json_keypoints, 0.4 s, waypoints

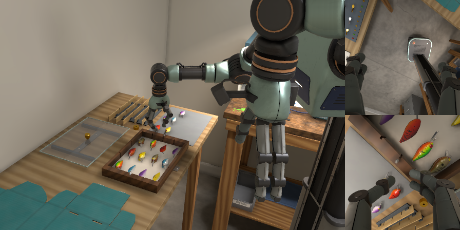R 402 -474 69, -5 -4 -100, 93 36 -6, 25, tips 0 -22 145, 12 20 147, -12 20 146. L 315 326 461, 0 0 -100, 0 -100 0, 126, tips 0 75 145, 12 -74 147, -12 -74 147. Base. Camera 504 750 763, -11 -88 -46, -99 9 7
{"right": {"points": [408.2, -469.8, 188.8, 381.1, -482.2, 70.4, 422.7, -466.1, 67.6], "thumb": [0.0, -21.6, 145.2], "index": [11.5, 20.3, 146.9], "middle": [-11.5, 20.2, 146.1]}, "left": {"points": [314.9, 326.0, 580.7, 314.6, 252.9, 460.7, 314.7, 399.0, 460.6], "thumb": [0.0, 75.1, 145.4], "index": [11.5, -74.1, 146.5], "middle": [-11.5, -74.1, 146.5]}, "base": [0.0, 0.0, 0.000]}

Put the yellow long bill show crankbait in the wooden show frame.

{"right": {"points": [363.6, -527.1, 186.2, 340.5, -521.2, 66.4, 383.3, -534.7, 65.9], "thumb": [0.0, -21.0, 145.2], "index": [11.5, 20.5, 147.1], "middle": [-11.5, 20.3, 146.1]}, "left": {"points": [314.4, 325.8, 580.8, 314.0, 252.7, 460.8, 314.1, 398.8, 460.8]}, "base": [-0.1, -0.1, 0.000]}
